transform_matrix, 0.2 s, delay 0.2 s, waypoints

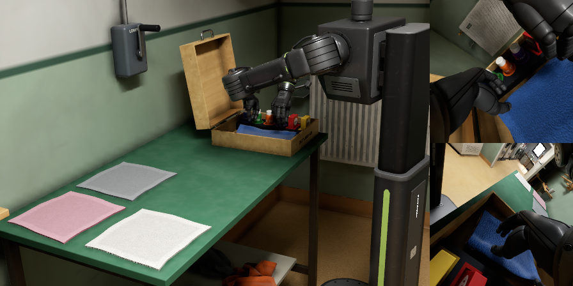R 408 -112 902, 0 -2 -100, -19 98 -2, 26, tips 12 20 104, 20 58 105, 5 59 105, -8 34 55, -18 33 50. L 544 -86 902, -1 10 -100, -19 98 10, 26, tips 12 -20 105, 20 -59 105, 5 -59 105, -8 -34 55, -18 -33 50. Base. Camera -711 1574 1532, 62 -71 -33, -76 -65 -4
right matrix: -0.981 -0.194 0.004 0.408 -0.194 0.981 -0.018 -0.112 -0.001 -0.018 -1.000 0.902; gripper: 0.026; thumb: 0.012 0.020 0.104; index: 0.020 0.058 0.105; middle: 0.005 0.059 0.105; ring: -0.008 0.034 0.055; little: -0.018 0.033 0.050
left matrix: -0.982 -0.189 -0.013 0.544 -0.190 0.977 0.096 -0.086 -0.005 0.097 -0.995 0.902; gripper: 0.026; thumb: 0.012 -0.020 0.105; index: 0.020 -0.059 0.105; middle: 0.005 -0.059 0.105; ring: -0.008 -0.034 0.055; little: -0.018 -0.033 0.050
base: 0.000 0.000 0.000

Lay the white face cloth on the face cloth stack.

right matrix: -0.981 -0.195 0.001 0.408 -0.195 0.981 -0.011 -0.110 0.001 -0.011 -1.000 0.913; thumb: 0.013 0.020 0.104; ring: -0.009 0.033 0.055; little: -0.017 0.032 0.050
left matrix: -0.982 -0.189 -0.017 0.544 -0.189 0.977 0.100 -0.085 -0.002 0.102 -0.995 0.913; middle: 0.005 -0.058 0.105; little: -0.017 -0.032 0.050
